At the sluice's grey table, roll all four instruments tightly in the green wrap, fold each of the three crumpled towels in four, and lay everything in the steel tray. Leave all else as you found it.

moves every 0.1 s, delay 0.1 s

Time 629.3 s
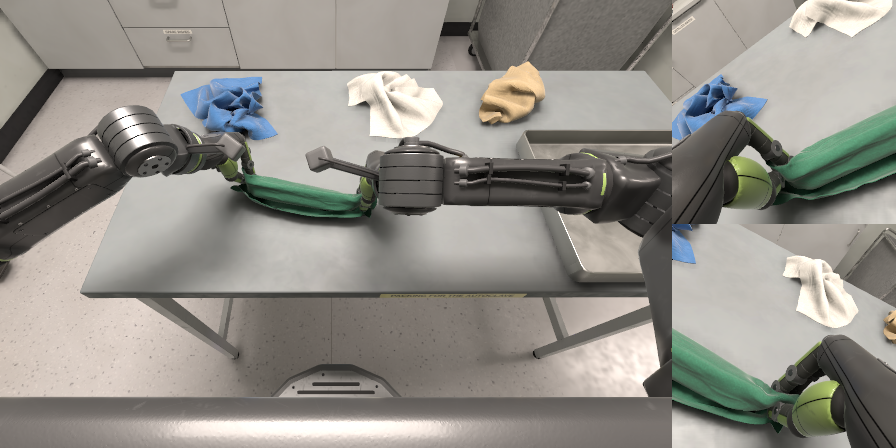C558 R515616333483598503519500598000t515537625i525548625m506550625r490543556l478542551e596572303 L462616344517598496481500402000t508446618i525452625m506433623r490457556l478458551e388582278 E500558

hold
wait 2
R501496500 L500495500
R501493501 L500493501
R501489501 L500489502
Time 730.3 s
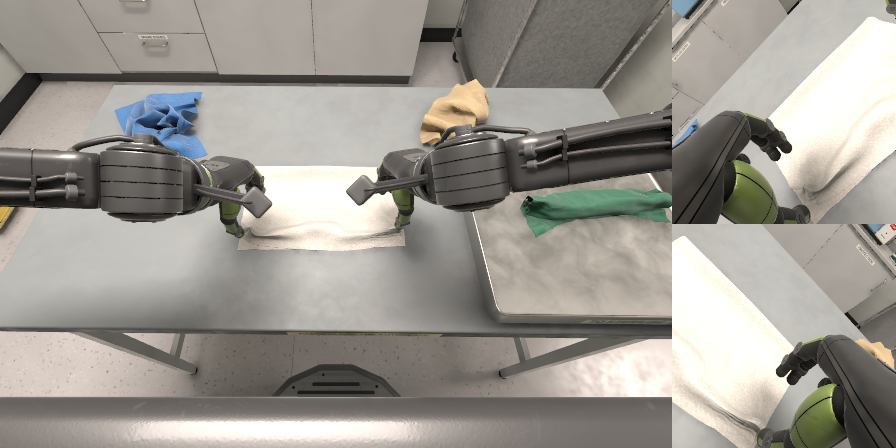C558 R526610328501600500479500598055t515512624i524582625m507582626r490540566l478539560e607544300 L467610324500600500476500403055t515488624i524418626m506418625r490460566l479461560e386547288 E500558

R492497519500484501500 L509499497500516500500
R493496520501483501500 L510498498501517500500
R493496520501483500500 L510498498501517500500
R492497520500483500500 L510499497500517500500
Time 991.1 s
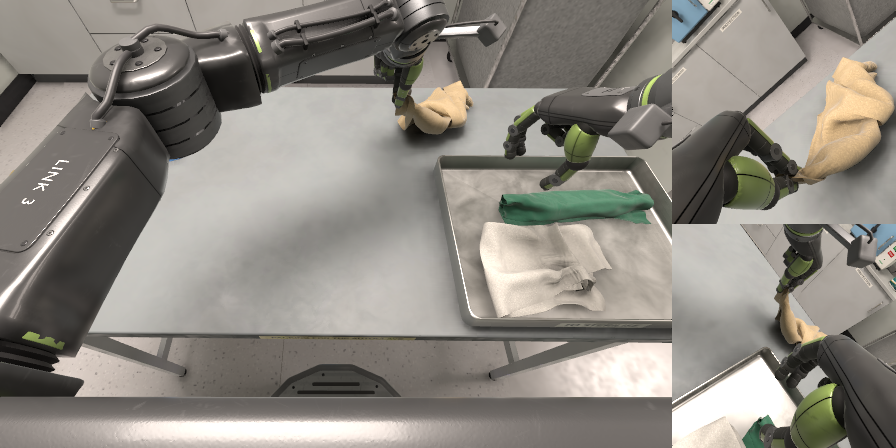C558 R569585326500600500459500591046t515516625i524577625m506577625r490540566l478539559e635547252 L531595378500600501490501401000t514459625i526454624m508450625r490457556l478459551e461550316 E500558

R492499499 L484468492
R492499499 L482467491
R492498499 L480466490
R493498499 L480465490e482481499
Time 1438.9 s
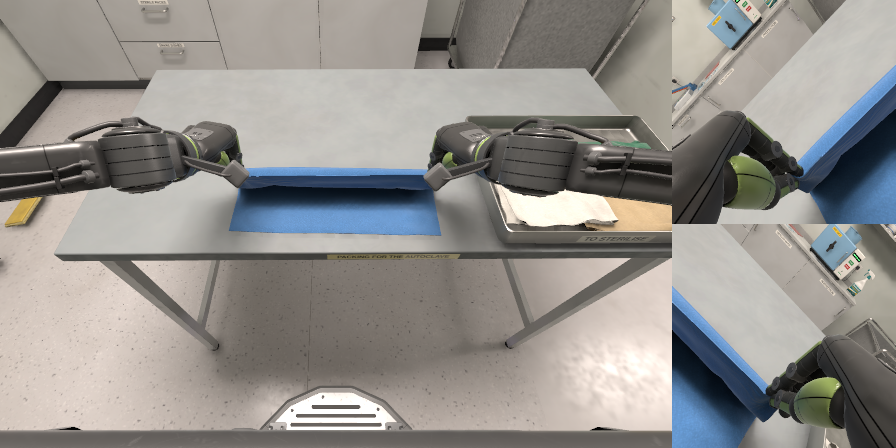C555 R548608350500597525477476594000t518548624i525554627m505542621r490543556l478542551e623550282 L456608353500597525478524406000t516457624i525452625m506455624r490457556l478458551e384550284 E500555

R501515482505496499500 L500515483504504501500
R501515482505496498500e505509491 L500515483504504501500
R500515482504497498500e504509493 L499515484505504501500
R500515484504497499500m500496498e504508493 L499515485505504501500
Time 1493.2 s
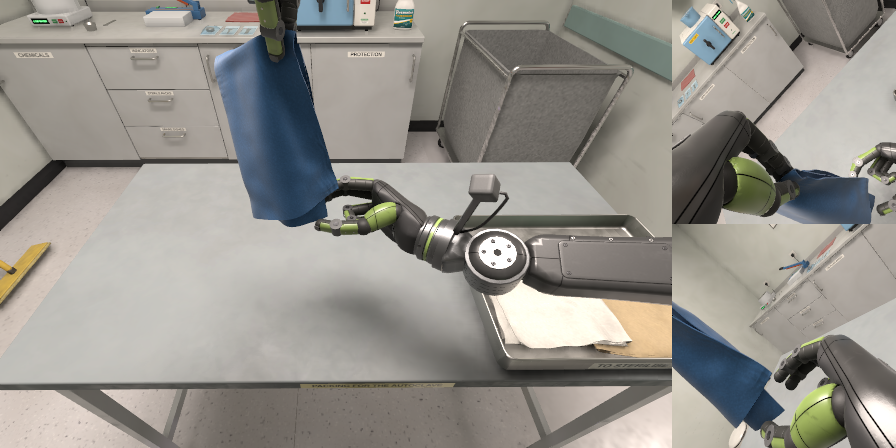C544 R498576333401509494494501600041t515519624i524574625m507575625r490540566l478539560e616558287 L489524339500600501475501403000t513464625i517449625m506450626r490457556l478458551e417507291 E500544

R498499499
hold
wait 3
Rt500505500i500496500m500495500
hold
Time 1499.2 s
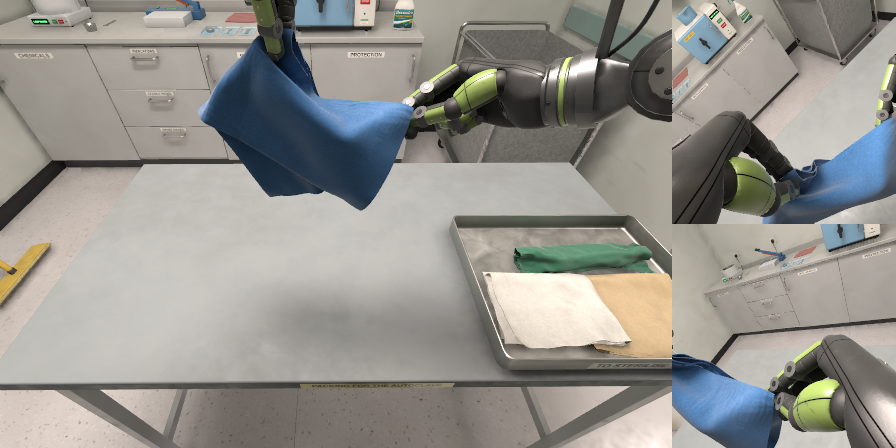C544 R524545338416554496496500600000t516551621i527550625m505539621r490543556l478542551e617509261 L489523339507600499474500403000t513464625i517449625m506450626r490457556l478458551e415509291 E500544

R505466501501501489500e495492496 L497497499499500497500
R505466500500501489500t502518490e495494500 L498497499499500497500
R505466500500501488500e494495504 L498497499500500497500
R505467500500501488500e493495506 L498497499500500497500
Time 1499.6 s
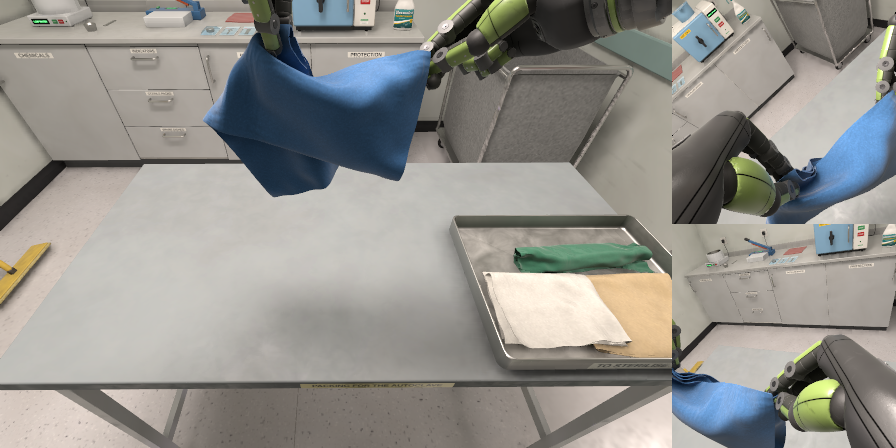C544 R527531339427568498497500600000t516551621i527550625m505539621r490543556l478542551e615505258 L488523339512599497474500403000t513464625i517449625m506450626r490457556l478458551e413510291 E500544

R504467500500501489500e491494508 L498497499499500497500
R504467500500501489500e489493510 L498496499499500497500
R503467500501501489500e487493512 L498496499499500497500
R501467500501500490500e484492514 L499496499499500496500
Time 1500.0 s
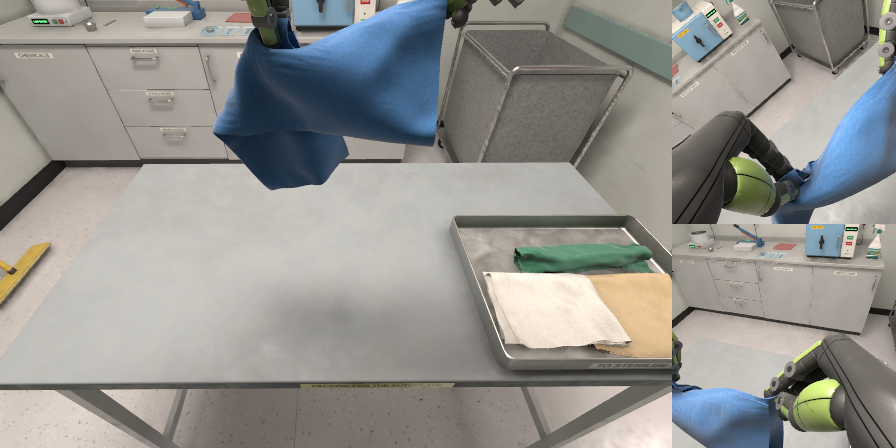C544 R530517340440580499499500600000t516551621i527550625m505539621r490543556l478542551e611502262 L488521339516599496474500403000t513464625i517449625m506450626r490457556l478458551e412511291 E500544

R498467501500500490500e479487511 L499496499499500496500
R497468501500500491500e475482507 L500495499499500496500
R496470500500500492500 L500495498499500496500
R497474499500500493500 L500496498499500497500
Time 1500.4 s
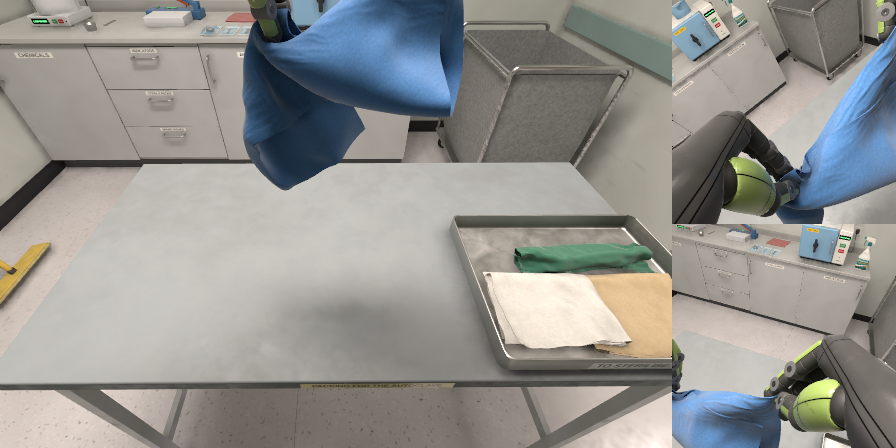C544 R530503341452587499499500600000t516552621i527550625m505539621r490543556l478542551e603497266 L488520339522597494474500403000t514464625i517449626m506450626r490457556l478458551e411511291 E500544

R498482499500500495500 L500497499500500498500
R499489499501500497500 L501498499500500499500
R501494500
hold
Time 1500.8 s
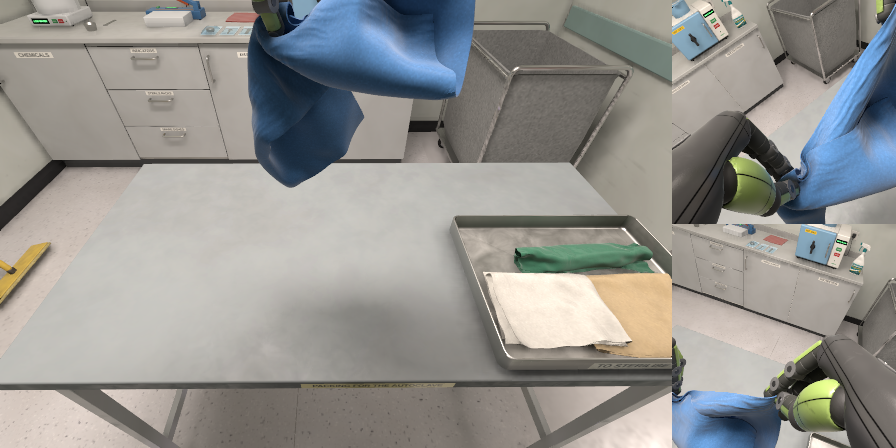C544 R529497341458591500499500600000t516552621i527550625m505539621r490543556l478542551e596493267 L489519339525597494474500403000t514464625i517449626m506450626r490457556l478458551e411512291 E500544

R501498499
hold
hold
Li502516493m499514491
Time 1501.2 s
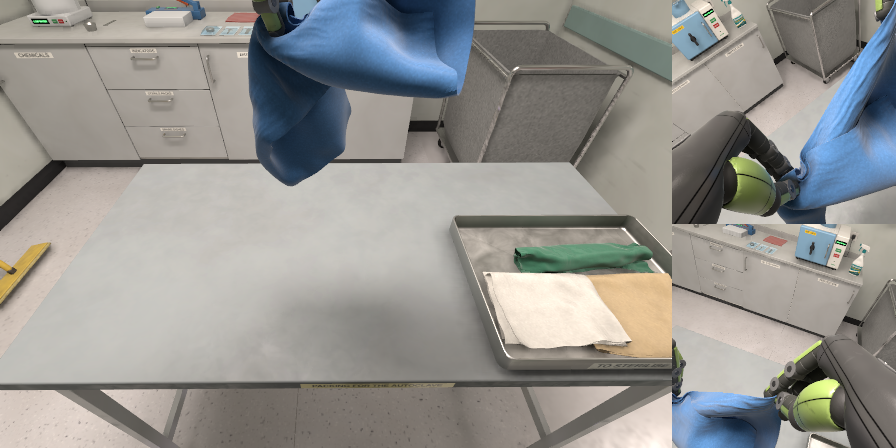C544 R529497341458591500499500600000t516552621i527550625m505539621r490543556l478542551e595492267 L489519339525597494474500403000t514464625i517449626m506450626r490457556l478458551e411512291 E500544

Lt503479491i504509496m500505495r500501502l500501501
Lt501500498i504494500m501488499r500501504l500501503
Lt498516499i500481500m500481499r501503507l501503506
Lt498520500i500477499m500478500r500502508l501502507
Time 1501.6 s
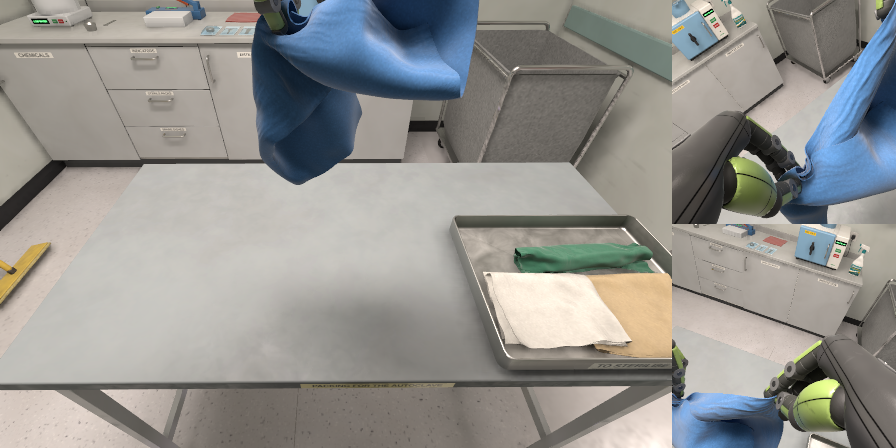C544 R529497341457591500499500600000t516552621i527550625m505539621r490543556l478542551e595492267 L489519339525597494474500403003t517463624i523445626m507444625r490458559l478459553e411512291 E500544

Lt498518500i500481499
Lt499507500i500492499r500500502
Lt500501500i500499500m500498500r500500501l500500501
hold
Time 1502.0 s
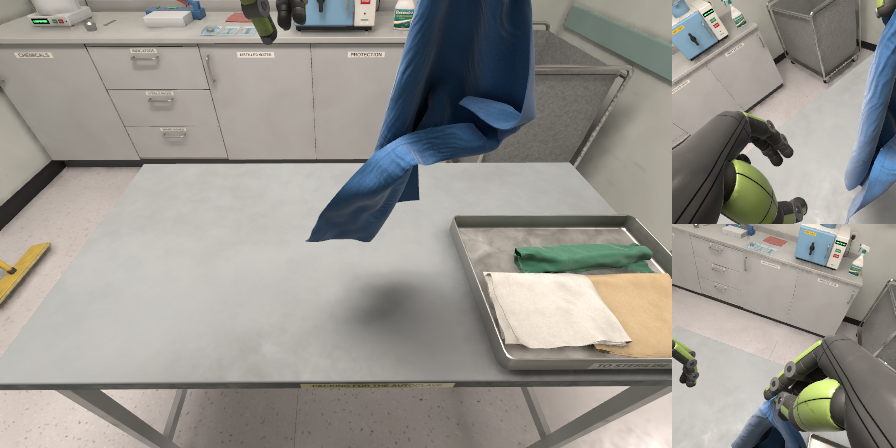C544 R530497341457590500499500600000t516552621i527550625m505539621r490543556l478542551e596492267 L489519339525597494474500403042t515482624i523425625m507425625r490460565l479461559e411512291 E500544

Lr500500501
hold
hold
L499499499
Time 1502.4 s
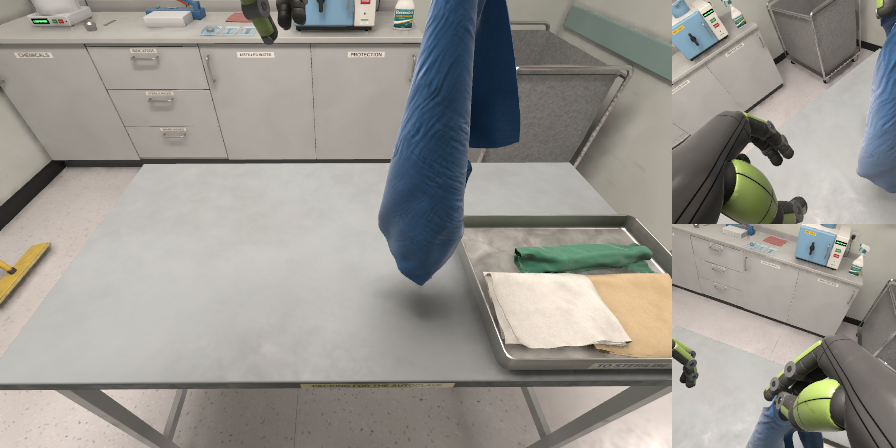C544 R530497341457590500499500600000t516552621i527550625m505539621r490543556l478542551e595492267 L489519339525597494474500403040t515481624i523426625m507425625r490460566l478461559e411512291 E500544

L498500499500499499500
L495500499500499498500
R499498499 L491501499499499496500
R499497499 L488502499499499495500
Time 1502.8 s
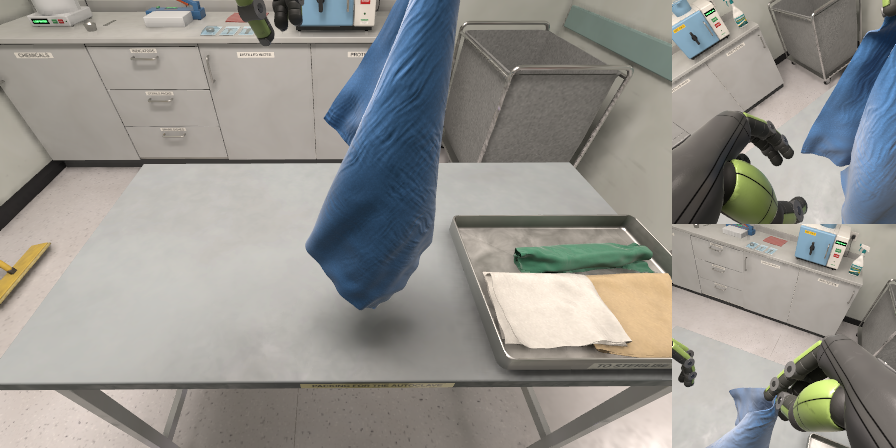C544 R529497341457590500499500600000t516552621i527550625m505539621r490543556l478542551e595492267 L488519339527596494475500403040t515481624i523426625m507425625r490460566l478461559e410512291 E500544

L485503499498499493500
R500497498 L484504498498499492500
R499497498500500499500 L483508499498498491500
R499496498500500498500 L484513499498498491500
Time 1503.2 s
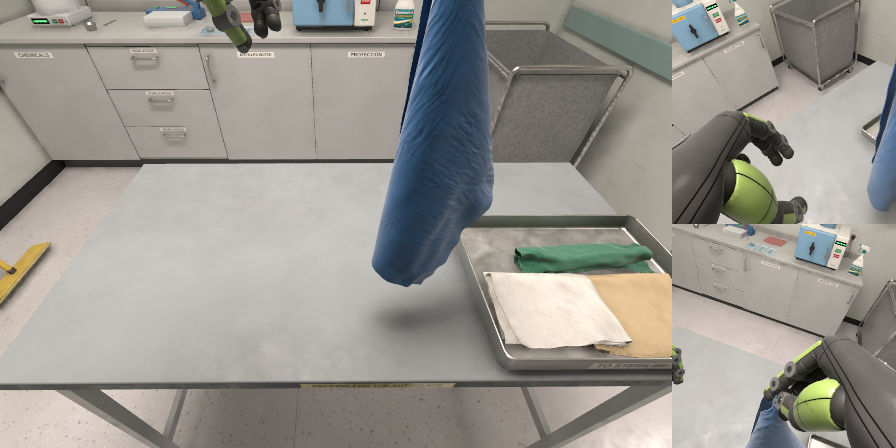C544 R530496341458591500499500600000t516552621i527550625m505539621r490543556l478542551e595492267 L482521339537593492477500403040t515481624i523426625m507425625r490460566l478461559e403518289 E500544

R498496498500500497500 L484520500498497489500
R497496499500500496500 L484526500498496487500
R496496499500500494500 L485532500498496486500e471530482
R496496498500500494500 L486535500498495485500
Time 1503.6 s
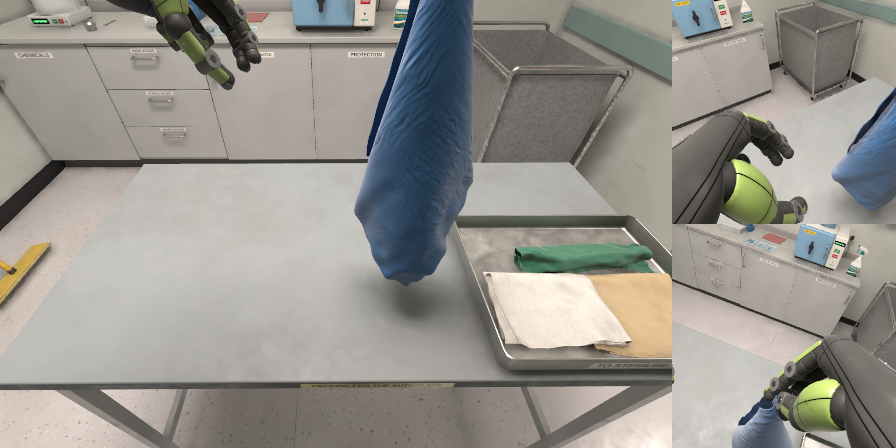C544 R529495341462593500499500600000t516552621i527550625m505539621r490543556l478542551e592491268 L475531340553584491482501402040t515481624i523426625m507425625r490460566l478461559e392529285 E500544

R496495498500501494500 L486536500497495485500
R497496499500501494500 L487536500498496485500
R497496499500500494500 L490537500498496485500
R497496499500500493500 L493538500498496485500
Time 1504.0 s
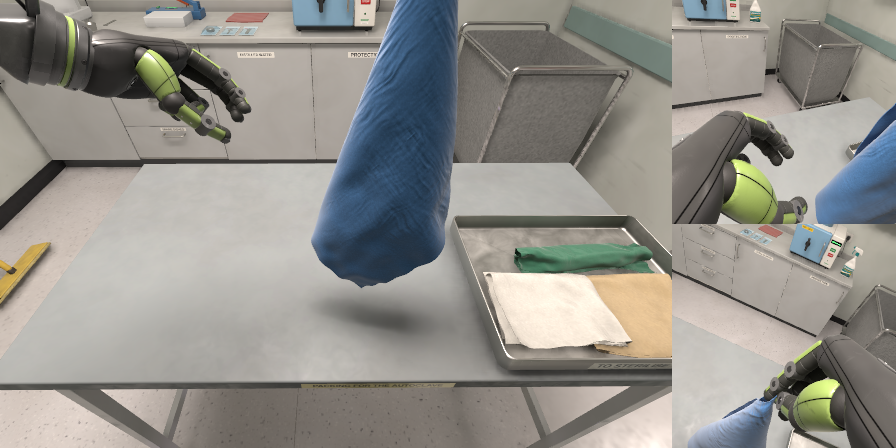C544 R527493341471596500500500600000t516552621i527550625m505539621r490543556l478542551e587488269 L470547340572569493489501401040t515481624i523426625m507425625r490460566l478461559e381543275 E500544

R497497498500500493500 L497538500499496485500
R497497498500500493500 L499539499499496484500
R497497499501500493500 L502538498499496485500
R496497499501500494500 L503537499499497486500
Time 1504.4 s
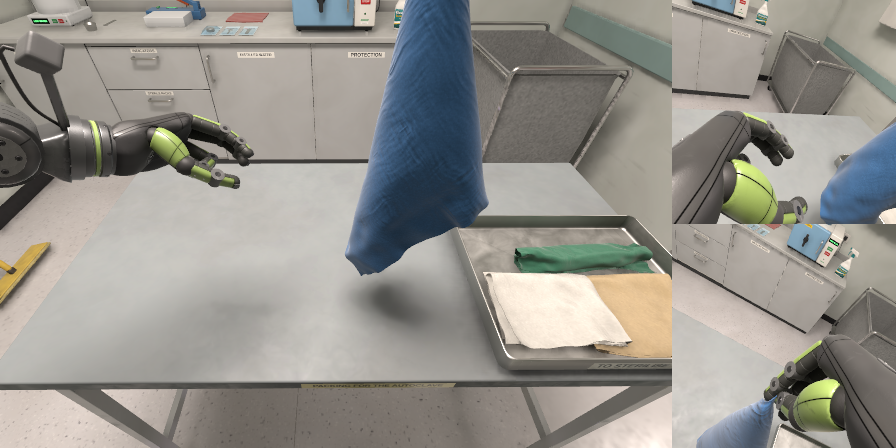C544 R526492341480598499500501600000t516552621i527550625m505539621r490543556l478542551e581486269 L469562341585553496495501400040t515481624i523426625m507425625r490460566l478461559e375553265 E500544

R497498498500500494500 L503534499500497486500e498510493
R499498499500500495500 L503529499500497488500e499510495
R499498499500500496500 L502519499500498492500e500509498
L502512499500499495500
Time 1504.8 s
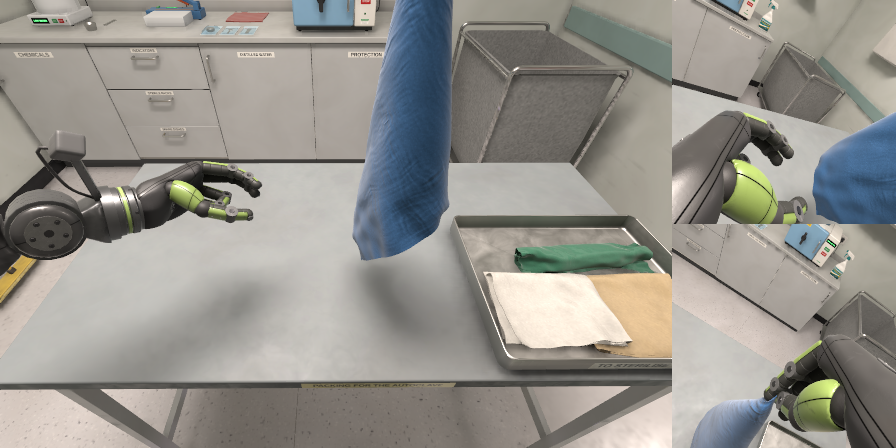C544 R525492341490599500500500600000t516552621i527550625m505539621r490543556l478542551e576485270 L471577340594534500500500400040t515481624i523426625m507425625r490460566l478461559e374559261 E500544

L501505500500499498500
hold
hold
hold
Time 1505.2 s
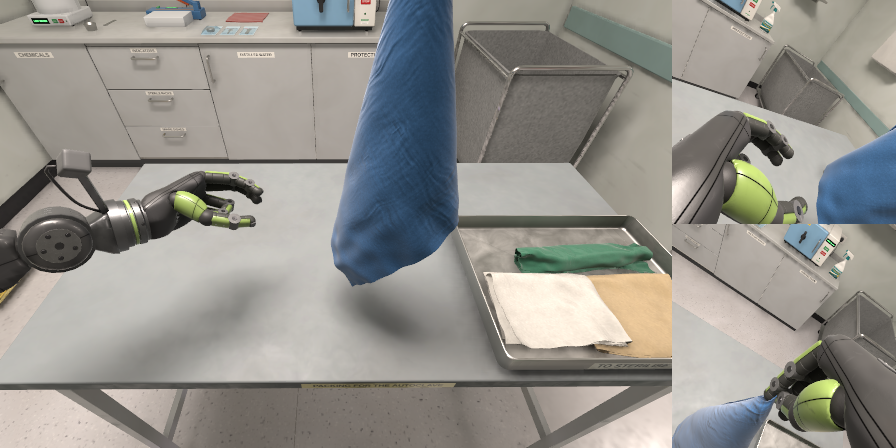C544 R524492341491600500500500600000t516552621i527550625m505539621r490543556l478542551e574485270 L471579341595531501501500400040t515481624i523426625m507425625r490460566l478461559e374561261 E500544

hold
hold
L502499499
R503499498 L504498499
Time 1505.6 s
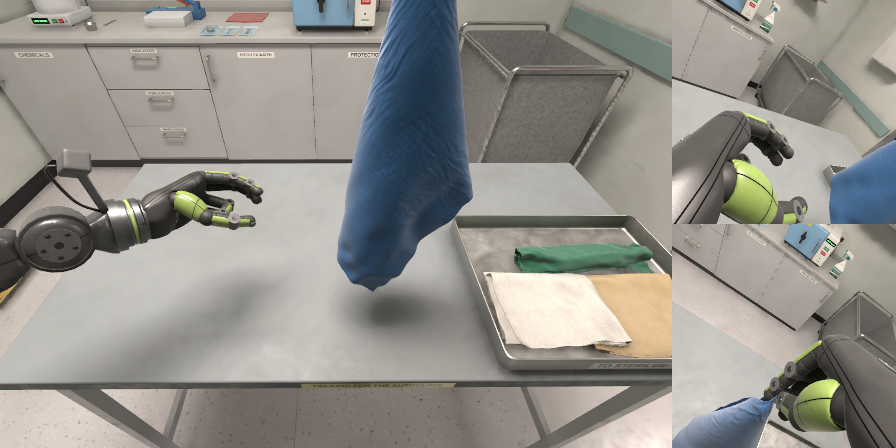C544 R524492341491600500500500600000t516552621i527550625m505539621r490543556l478542551e575485270 L471579341595531501501500400040t515481624i523426625m507425625r490460566l478461559e374561261 E500544

hold
hold
hold
hold
